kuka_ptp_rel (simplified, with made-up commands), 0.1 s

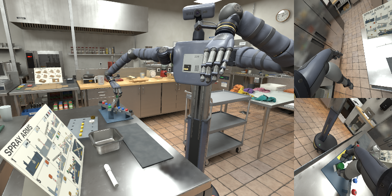R joints 50 98 -113 49 -20 87 19, 112 -693 1029, 0 0 -100, 8 100 0, 30, tips 15 24 125, 24 69 125, 6 69 125, -10 40 66, -21 39 60. L joints 81 49 -53 107 63 -97 47, 563 237 1328, 0 0 -100, -100 0 0, 96, tips 15 12 123, 21 -106 124, 4 -106 125, -13 -107 122, -28 -104 102. Torso joints 890. Base. Camera 1100 383 1392, -77 -58 -26, -60 80 1

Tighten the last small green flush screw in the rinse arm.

R: PTP_REL {A1 -0.01, A2 0.01, A3 -0.04, A4 -0.01, A5 0.04, A6 0.00, A7 -0.05}
R: GRIP(23.9)
R: SET_thumb({thumb_x -0.1, thumb_y 3.1, thumb_z 0.0})
R: SET_index({index_x 0.0, index_y -2.8, index_z -0.1})
R: SET_middle({middle_x 0.0, middle_y -2.0, middle_z 0.0})
